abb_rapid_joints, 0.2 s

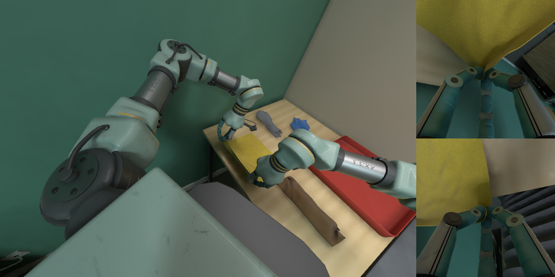R joints 83 14 -94 116 -126 91 56, 360 51 89, -5 19 -98, -94 -33 -2, 0, tips 0 -8 148, 5 5 148, -6 5 148. L joints 99 35 -119 92 -106 105 -112, 451 263 89, -35 18 -92, -64 -77 9, 0, tips 0 6 148, 8 -6 149, -7 -3 148. Torso joints 361. Base. Camera 86 50 591, 49 41 -77, 64 -77 0
T_ROB_R: MoveAbsJ [82.7,13.7,-94.2,115.9,-125.7,90.9,56.2], vmax, fine, tool0;
T_ROB_R: g_MoveTo 0.0;
T_ROB_R: Set_thumb [0.0,-8.4,147.9];
T_ROB_R: Set_index [5.2,4.7,148.4];
T_ROB_R: Set_middle [-5.5,5.0,147.9];
T_ROB_L: MoveAbsJ [99.1,35.5,-119.4,92.4,-106.1,104.5,-112.4], vmax, fine, tool0;
T_ROB_L: g_MoveTo 0.0;
T_ROB_L: Set_thumb [0.0,6.5,147.6];
T_ROB_L: Set_index [8.1,-5.9,148.7];
T_ROB_L: Set_middle [-7.0,-2.7,147.6];
Set_torso [361.3];
Set_base [0.0,0.0,0.0];

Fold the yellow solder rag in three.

T_ROB_R: MoveAbsJ [82.1,13.6,-94.2,116.1,-126.0,90.6,56.6], vmax, fine, tool0;
T_ROB_R: g_MoveTo 2.5;
T_ROB_R: Set_thumb [0.0,5.2,140.9];
T_ROB_R: Set_index [-10.2,-5.7,137.7];
T_ROB_R: Set_middle [9.4,-5.4,137.3];
T_ROB_L: MoveAbsJ [98.9,35.2,-120.1,92.3,-106.2,104.9,-112.9], vmax, fine, tool0;
T_ROB_L: g_MoveTo 1.3;
T_ROB_L: Set_thumb [0.0,-5.9,141.0];
T_ROB_L: Set_index [-8.7,5.2,137.8];
T_ROB_L: Set_middle [8.8,4.9,137.8];
